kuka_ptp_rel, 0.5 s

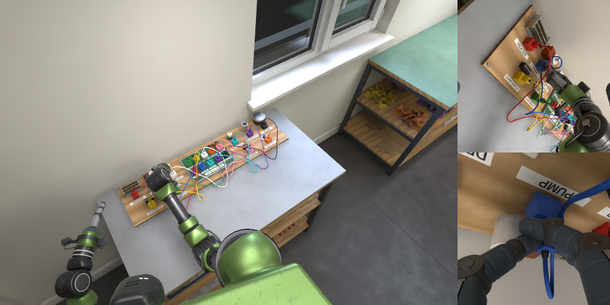R joints -4 25 87 154 68 72, 742 -188 859, 44 23 -87, -55 84 -5, 0, tips 0 0 141, 12 -4 141, -12 19 148. L joints -7 -2 136 38 -50 144, 563 69 1028, 69 -37 -62, 44 -47 77, 126, tips 0 75 145, 12 -74 147, -12 -74 147. Torso joints 537. Base. Camera -49 -93 1995, 51 -33 -79, -56 -83 -2

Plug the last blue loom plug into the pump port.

R: PTP_REL {A1 -2.49, A2 -0.28, A3 -0.77, A4 -6.71, A5 -1.06, A6 0.84}
L: PTP_REL {A1 0.04, A2 0.11, A3 -0.16, A4 0.05, A5 -0.01, A6 -0.02}
